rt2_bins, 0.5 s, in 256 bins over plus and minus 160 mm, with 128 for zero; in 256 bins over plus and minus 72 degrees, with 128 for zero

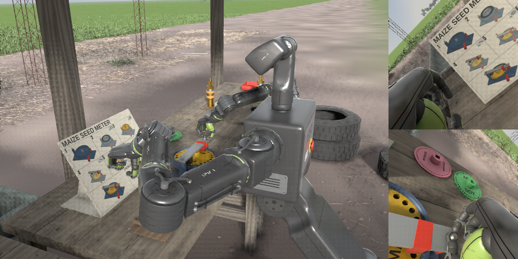R 432 -350 102, 8 -3 -100, 94 -33 9, 5, tips 15 32 107, 18 59 109, 7 45 62, -10 43 56, -22 42 51. L 453 250 202, 26 2 -96, -96 9 -26, 15, tips 17 -26 106, 17 -69 108, 6 -43 74, -10 -40 66, -22 -39 60. Base. Camera -180 1049 714, 40 -85 -35, -91 -42 -2

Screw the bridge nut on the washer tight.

0 128 128 128 128 128 110 255 129 129 127 128 128 128 128 128 128 128 128 128 128 128 128 128 128 128 128 128 128 214 128 128 128 128 128 128 128 128 128 128 128 128 128 128 128 128 128 128
